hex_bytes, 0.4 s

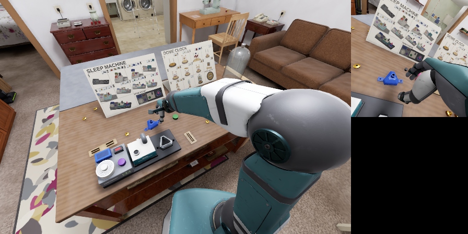R -81 528 453, -20 98 -6, -23 1 97, 48, tips 15 16 124, 24 78 126, 7 79 125. Base. Head 7 50. Camera 653, 0 76 65, 100 0 0

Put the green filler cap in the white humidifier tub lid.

406A5D9577867F69E8803800800800800800800800800800800800800800800
